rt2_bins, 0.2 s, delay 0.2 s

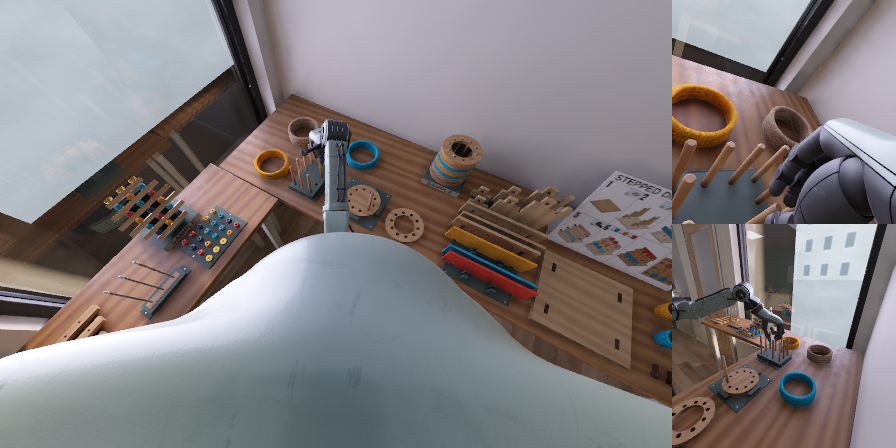R 731 130 981, 1 1 -100, 91 42 2, 16, tips 19 39 149, 31 74 150, 8 74 150, -13 48 80. Base. Head 5 64. Camera 92 6 1712, 43 4 -90, 9 -100 0

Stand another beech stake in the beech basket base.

0 128 128 126 128 128 128 227 128 127 128 128 128 128 128 127 128 127 128 129 128 128 128 128 128
